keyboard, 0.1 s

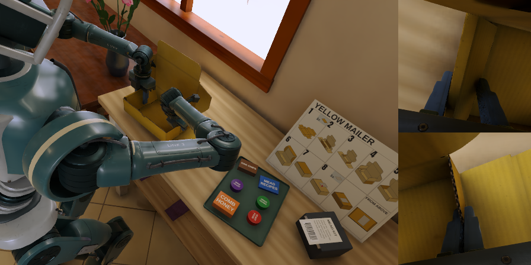R 70 737 727, 29 91 31, 74 -1 -67, 2. L -115 735 864, -1 100 0, 76 1 -65, 34. Base. Camera 773, 13 71 69, 98 -18 0

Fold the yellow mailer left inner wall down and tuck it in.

R> x2 L> a3 w2 x13
